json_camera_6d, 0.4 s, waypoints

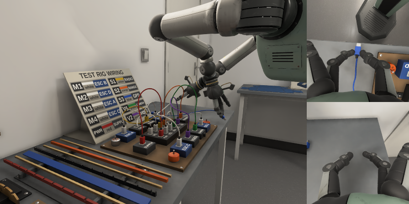R 168 -23 1281, -68 49 54, 49 -24 84, 23, tips 0 -21 145, 23 103 129, 0 20 147, -23 103 129. L 336 57 981, 31 95 9, -50 25 -83, 10, tips 0 13 143, 23 -102 129, 0 -15 146, -23 -103 129. Base. Camera 317, 0 -98 -21
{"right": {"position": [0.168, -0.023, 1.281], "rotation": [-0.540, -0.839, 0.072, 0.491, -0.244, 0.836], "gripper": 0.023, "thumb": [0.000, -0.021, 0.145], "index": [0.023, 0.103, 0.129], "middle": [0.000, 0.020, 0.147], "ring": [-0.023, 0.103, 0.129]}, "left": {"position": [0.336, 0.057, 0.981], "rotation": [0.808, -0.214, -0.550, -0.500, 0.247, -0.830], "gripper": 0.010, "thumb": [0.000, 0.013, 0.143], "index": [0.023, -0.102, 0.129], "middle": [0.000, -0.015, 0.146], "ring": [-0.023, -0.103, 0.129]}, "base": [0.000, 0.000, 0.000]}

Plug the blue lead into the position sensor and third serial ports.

{"right": {"position": [0.118, -0.002, 1.205], "rotation": [-0.536, -0.842, 0.067, 0.490, -0.246, 0.836], "gripper": 0.022, "thumb": [0.000, -0.021, 0.145], "index": [0.023, 0.102, 0.129], "middle": [0.000, 0.019, 0.147], "ring": [-0.023, 0.103, 0.129]}, "left": {"position": [0.286, 0.064, 0.927], "rotation": [0.868, 0.174, -0.465, -0.495, 0.245, -0.833], "gripper": 0.000, "thumb": [0.000, -0.001, 0.137], "index": [0.023, -0.102, 0.130], "middle": [0.000, 0.007, 0.135], "ring": [-0.023, -0.103, 0.129]}, "base": [0.000, 0.000, 0.000]}
